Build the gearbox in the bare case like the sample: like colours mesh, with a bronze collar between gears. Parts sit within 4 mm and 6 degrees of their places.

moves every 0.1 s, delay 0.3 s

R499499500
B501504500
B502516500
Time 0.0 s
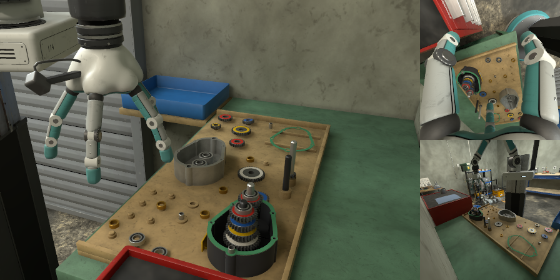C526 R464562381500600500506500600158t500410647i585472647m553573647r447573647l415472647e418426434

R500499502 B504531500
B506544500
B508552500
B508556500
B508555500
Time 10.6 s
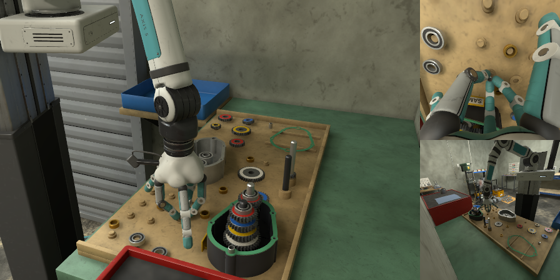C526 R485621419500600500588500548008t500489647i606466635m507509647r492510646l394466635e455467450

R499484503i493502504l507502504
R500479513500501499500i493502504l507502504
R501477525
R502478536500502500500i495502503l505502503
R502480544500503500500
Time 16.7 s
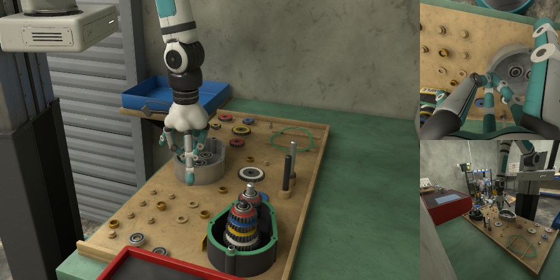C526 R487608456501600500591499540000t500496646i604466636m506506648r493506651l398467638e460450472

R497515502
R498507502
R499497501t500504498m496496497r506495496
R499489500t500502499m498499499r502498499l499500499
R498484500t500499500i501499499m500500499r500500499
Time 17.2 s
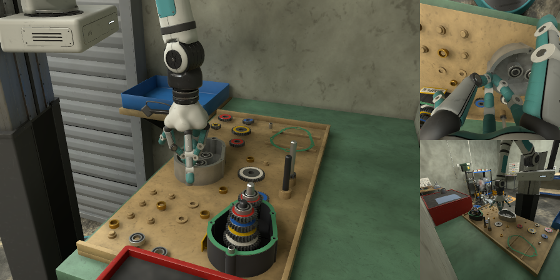C526 R487608456501600500592499540000t500496646i606466635m506506648r493506651l394465635e459449472

R498485500t500495500i504498497m500502499r499503498l496499497
R499489500t500491500i505498495m502504498r497507498l496499497
R500494500t500489501i505498496m503506499r496509499
Rt500490500m504507499r497507498l496499496
R499499500i503499498m503505500l496499496
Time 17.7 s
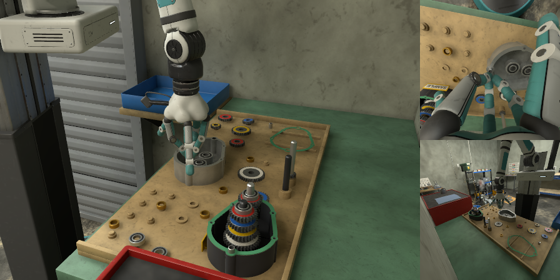C526 R487602456500600500592500540004t500492646i609464633m507508647r492508649l393465635e456445474

Rt500497500l496499496
Rm500501500l497499497
Ri501500499
hold
hold
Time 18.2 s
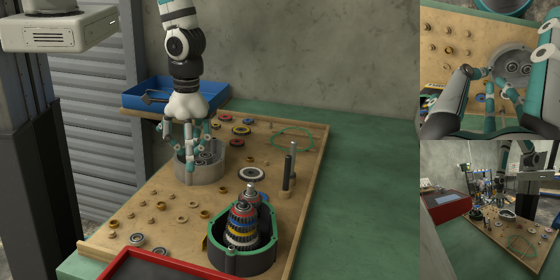C526 R487602456500600500591500540020t500482647i611464631m511515647r489515647l388464629e455444474

R500492502t500499500
R502485505500499500500
R510486515
R519492527500499500500
R525498536500498500500
R528501539500497500500
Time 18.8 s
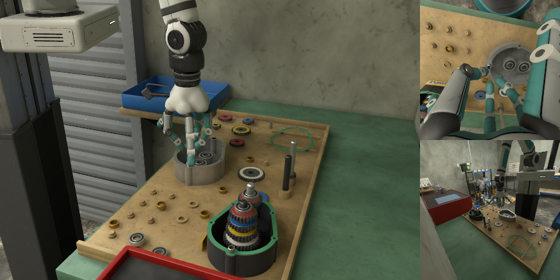C526 R489597459500600500591500541021t500481647i611464631m510515647r489515647l387464629e454441478

R529503540
R528503541501498499500
R528502541501498499500
R528502540501498499500
R529503540500498500500
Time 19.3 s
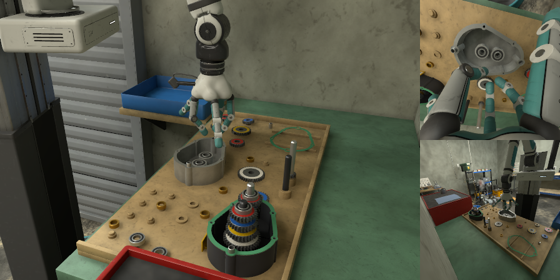C526 R505598480500600500589500545021t500481647i611464631m510515647r489515647l387464629e462443491

R529503540500497500500
R528503540
R528502540501498499500
R528502539501498499500
R528503539501498500500
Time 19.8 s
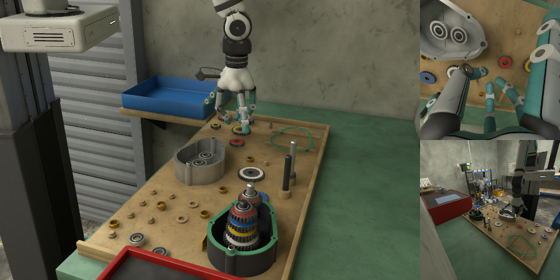C526 R521600503500600500588501548021t500481647i611464631m510515647r489515647l387464629e469449505

R529503540501497500500
R529502540
R528502539500498499500
R528502538500498499500
R526505536501498499500
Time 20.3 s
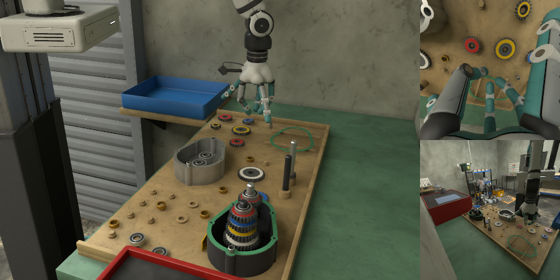C526 R537602526499600500585500552021t500481647i611464631m510515647r489515647l387464629e475458517

R522508531501498500500
R514511520
R506512509500499499500
R501510502
R500505499
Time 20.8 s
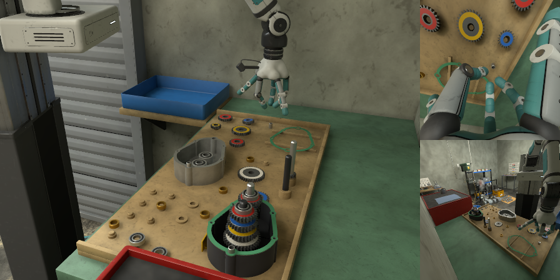C526 R549606544499600500584501555021t500481647i611464631m510515647r489515647l387464629e479470527

hold
R499500499
hold
hold
hold
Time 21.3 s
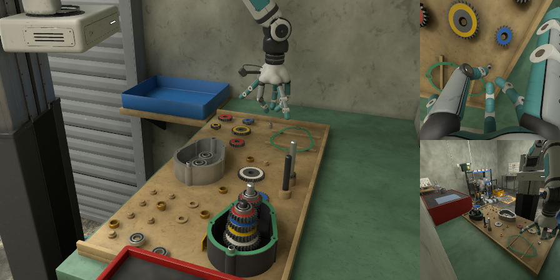C526 R550609544500600500583500555021t500481647i611464631m510515647r489515647l387464629e480473527

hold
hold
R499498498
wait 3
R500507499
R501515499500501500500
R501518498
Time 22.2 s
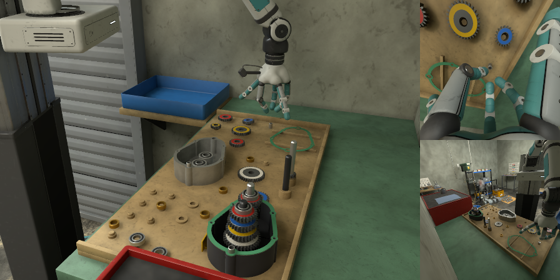C526 R550609544500600500583500555021t500481647i611464631m510515647r489515647l387464629e480473527

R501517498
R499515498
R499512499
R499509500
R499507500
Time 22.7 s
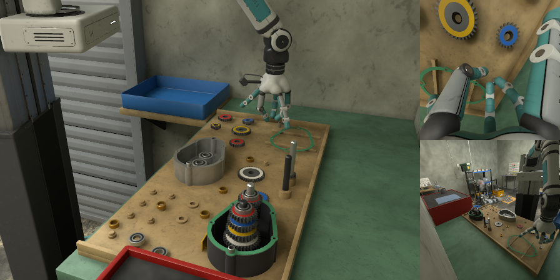C526 R551618544500600500584500555021t500481647i611464631m510515647r489515647l387464629e483480527

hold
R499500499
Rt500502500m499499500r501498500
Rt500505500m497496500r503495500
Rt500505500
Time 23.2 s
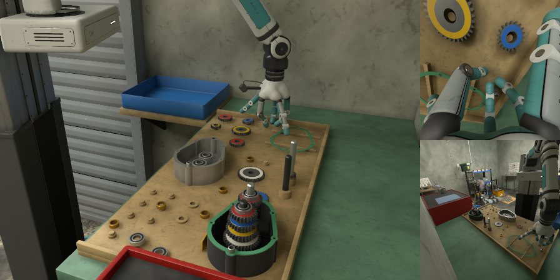C526 R551622544500600500584500555021t500481647i611464631m510515647r489515647l387464629e483483528

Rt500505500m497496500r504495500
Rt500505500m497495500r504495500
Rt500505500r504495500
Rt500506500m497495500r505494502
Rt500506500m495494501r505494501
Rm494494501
